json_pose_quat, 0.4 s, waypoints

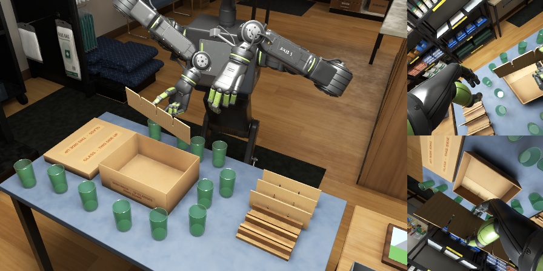R 447 -111 326, 91 -38 -15, -19 -7 -98, 62, tips 15 8 125, 24 84 125, 6 86 125, -10 42 58, -22 40 53. L 474 108 416, -9 -9 -99, -98 20 7, 20, tips 15 -29 124, 24 -64 125, 6 -65 125, -10 -40 66, -22 -39 60. Base. Camera 1361 344 981, -77 -24 -60, -32 95 3
{"right": {"position": [0.447, -0.111, 0.326], "rotation": [0.321, -0.462, 0.601, -0.567], "gripper": 0.062, "thumb": [0.015, 0.008, 0.125], "index": [0.024, 0.084, 0.125], "middle": [0.006, 0.086, 0.125], "ring": [-0.010, 0.042, 0.058], "little": [-0.022, 0.040, 0.053]}, "left": {"position": [0.474, 0.108, 0.416], "rotation": [0.065, 0.632, -0.772, 0.007], "gripper": 0.020, "thumb": [0.015, -0.029, 0.124], "index": [0.024, -0.064, 0.125], "middle": [0.006, -0.065, 0.125], "ring": [-0.010, -0.040, 0.066], "little": [-0.022, -0.039, 0.060]}, "base": [0.000, 0.000, 0.000]}

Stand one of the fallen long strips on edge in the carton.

{"right": {"position": [0.447, -0.112, 0.326], "gripper": 0.058, "thumb": [0.015, 0.011, 0.125], "index": [0.024, 0.083, 0.125], "middle": [0.006, 0.084, 0.125], "ring": [-0.010, 0.041, 0.059], "little": [-0.022, 0.041, 0.052]}, "left": {"position": [0.496, -0.029, 0.435], "rotation": [0.094, 0.573, -0.814, 0.009], "thumb": [0.015, -0.030, 0.124], "little": [-0.021, -0.039, 0.060]}}
